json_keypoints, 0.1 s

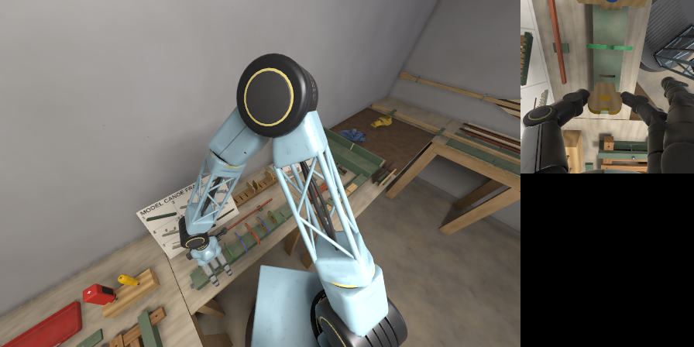R 221 453 149, 0 0 -100, -70 -72 0, 48, tips 0 -41 175, 30 95 177, 0 31 178, -30 95 177. Base. Camera 18 215 951, 66 9 -74, 13 -99 0
{"arm": {"points": [220.7, 452.9, 268.8, 244.7, 477.4, 148.8, 196.8, 428.4, 148.8], "thumb": [0.0, -40.6, 175.4], "index": [30.3, 94.8, 176.5], "middle": [0.0, 31.2, 177.6], "ring": [-30.3, 94.8, 176.5]}, "base": [0.0, 0.0, 0.000]}

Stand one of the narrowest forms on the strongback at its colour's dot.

{"arm": {"points": [219.8, 452.1, 243.6, 238.8, 471.4, 123.6, 201.0, 432.8, 123.6], "thumb": [0.0, -13.2, 167.6], "index": [30.3, 94.7, 176.6], "middle": [0.0, -9.8, 160.7], "ring": [-30.3, 94.7, 176.6]}, "base": [0.2, 0.0, 0.000]}
